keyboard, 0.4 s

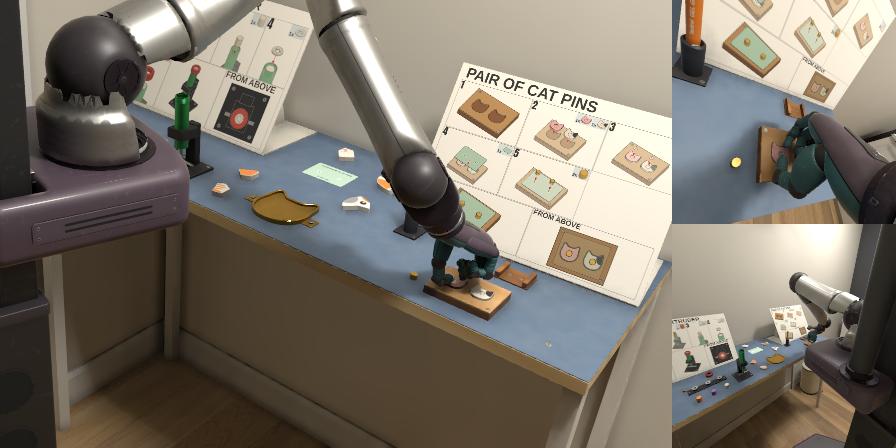R 261 660 1087, 3 100 2, 87 -3 50, 6, tips 17 32 107, 18 61 108, 7 43 74, -10 40 66, -22 40 59. Base. Camera 675, 5 47 88, 99 -11 0

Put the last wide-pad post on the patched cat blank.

> d43 r21 s42 q2 x1 thumb 0 2 0 middle -1 0 0 ring 0 0 -1 little 0 -1 0
